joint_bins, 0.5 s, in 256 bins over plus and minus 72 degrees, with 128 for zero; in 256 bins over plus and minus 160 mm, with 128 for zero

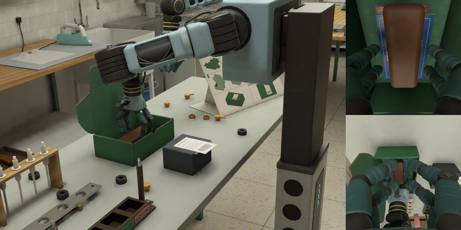R joints 105 45 -104 116 103 -70 -110, 415 -87 242, 0 23 -97, -100 4 1, 14, tips 19 -15 131, 19 15 131, -19 15 131, -19 -15 131. L joints 74 33 -99 98 -106 75 66, 444 104 65, 0 0 -100, 100 -4 0, 68, tips 19 42 130, 19 -42 131, -19 -42 131, -19 42 131. Torso joints 817. Base. Camera -383 1258 662, 47 -81 -36, -87 -49 -4

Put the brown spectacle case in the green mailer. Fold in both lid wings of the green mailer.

128 128 128 128 128 128 128 34 128 128 128 128 128 128 128 128 128 128 128 128 139 154 139 150 144 139 119 156 128 128 128 128 128 128 128 128 128 128 128 128 128 128 128 128
